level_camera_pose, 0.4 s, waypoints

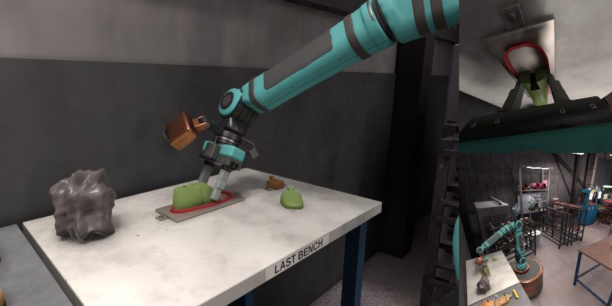R -54 256 763, -35 88 -32, 67 0 -74, 48. Camera 287, 0 20 98, 100 1 0
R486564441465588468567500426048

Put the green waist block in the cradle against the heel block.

R486564441465588468567500426068
